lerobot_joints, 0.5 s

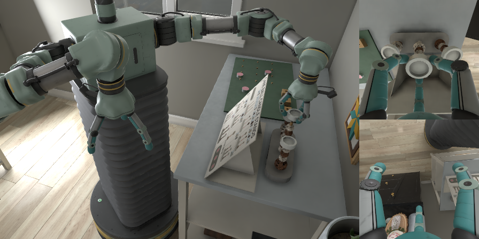R joints 105 37 -78 111 -119 132 120, 424 -158 371, 0 0 -100, 0 100 0, 142, tips 0 -82 147, 71 41 147, -71 41 147. L joints 101 58 -104 75 -116 105 -44, 536 464 226, 0 0 -100, 90 -44 0, 48, tips 0 32 146, 29 -16 146, -27 -15 146. Torso joints 396. Base. Camera 932 -322 857, -63 43 -65, 57 82 0
{"right_j1.pos": 105.4, "right_j2.pos": 37.2, "right_j3.pos": -78.2, "right_j4.pos": 111.4, "right_j5.pos": -118.8, "right_j6.pos": 132.1, "right_j7.pos": 119.6, "right_grip.pos": 100, "right_thumb_x.pos": 0.0, "right_thumb_y.pos": -81.9, "right_thumb_z.pos": 146.7, "right_index_x.pos": 70.7, "right_index_y.pos": 40.8, "right_index_z.pos": 146.7, "right_middle_x.pos": -70.7, "right_middle_y.pos": 40.8, "right_middle_z.pos": 146.7, "left_j1.pos": 101.2, "left_j2.pos": 57.9, "left_j3.pos": -104.1, "left_j4.pos": 74.8, "left_j5.pos": -116.3, "left_j6.pos": 105.5, "left_j7.pos": -43.6, "left_grip.pos": 34, "left_thumb_x.pos": 0.0, "left_thumb_y.pos": 32.3, "left_thumb_z.pos": 146.2, "left_index_x.pos": 29.1, "left_index_y.pos": -15.9, "left_index_z.pos": 146.2, "left_middle_x.pos": -27.1, "left_middle_y.pos": -15.3, "left_middle_z.pos": 146.4, "t1.pos": 396.2, "forward.pos": 0.0, "left.pos": 0.0, "turn_left.pos": 0.0}

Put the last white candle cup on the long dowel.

{"right_j1.pos": 105.4, "right_j2.pos": 37.2, "right_j3.pos": -78.2, "right_j4.pos": 111.4, "right_j5.pos": -118.8, "right_j6.pos": 132.1, "right_j7.pos": 119.6, "right_grip.pos": 100, "right_thumb_x.pos": 0.0, "right_thumb_y.pos": -81.8, "right_thumb_z.pos": 146.7, "right_index_x.pos": 70.7, "right_index_y.pos": 40.8, "right_index_z.pos": 146.8, "right_middle_x.pos": -70.7, "right_middle_y.pos": 40.8, "right_middle_z.pos": 146.8, "left_j1.pos": 99.4, "left_j2.pos": 58.3, "left_j3.pos": -103.6, "left_j4.pos": 75.5, "left_j5.pos": -116.3, "left_j6.pos": 103.3, "left_j7.pos": -42.2, "left_grip.pos": 24, "left_thumb_x.pos": 0.0, "left_thumb_y.pos": 20.5, "left_thumb_z.pos": 142.6, "left_index_x.pos": 17.8, "left_index_y.pos": -8.2, "left_index_z.pos": 142.2, "left_middle_x.pos": -14.2, "left_middle_y.pos": -6.4, "left_middle_z.pos": 141.4, "t1.pos": 396.2, "forward.pos": 0.0, "left.pos": -0.1, "turn_left.pos": 0.0}
